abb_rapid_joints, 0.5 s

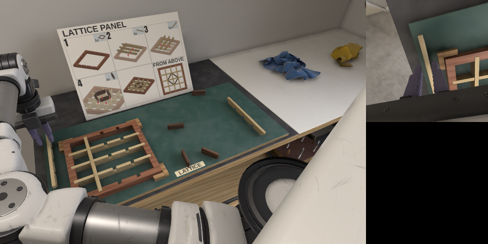R joints -48 98 88 72 83 94 -5, 845 121 61, 0 0 -100, -34 -94 0, 19. Torso joints 583. Camera 234 204 567, 51 -55 -67, -72 -69 2
MoveAbsJ [-47.9,97.7,87.8,72.4,83.2,94.5,-5.3], vmax, fine, tool0;
g_MoveTo 19.0;
Set_torso [582.9];

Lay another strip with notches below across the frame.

MoveAbsJ [-51.0,96.6,88.3,77.3,83.8,93.1,-7.0], vmax, fine, tool0;
